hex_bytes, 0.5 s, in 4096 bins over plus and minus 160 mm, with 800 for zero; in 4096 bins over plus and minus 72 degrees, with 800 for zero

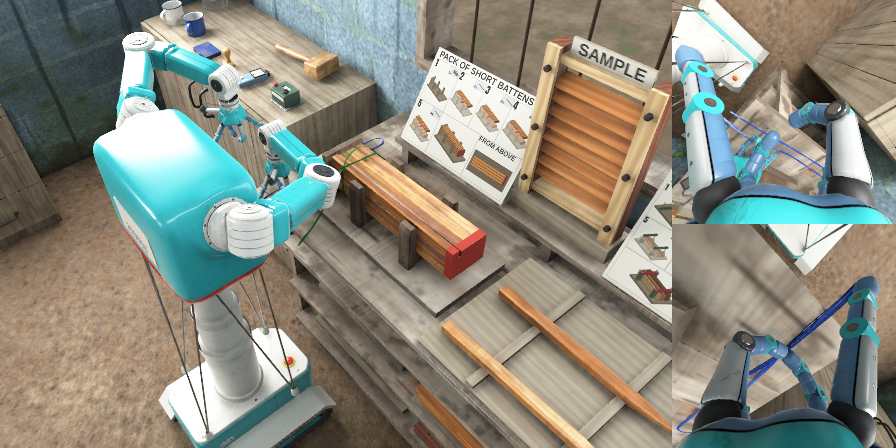R -244 1262 1411, 0 100 0, -58 0 81, 0, tips 0 -4 111, 87 0 116, 0 7 111, -87 0 116. L -375 1141 1518, 1 100 0, -60 0 80, 18, tips 0 16 111, 93 0 112, 0 -16 111, -90 0 114. Base. Camera 2093, -4 71 70, 100 6 0

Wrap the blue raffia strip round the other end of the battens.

8057EF724800800800FEF80080080080080080080080080084080081D800800800800800800DA7800800800800800800800800800800800800800800800
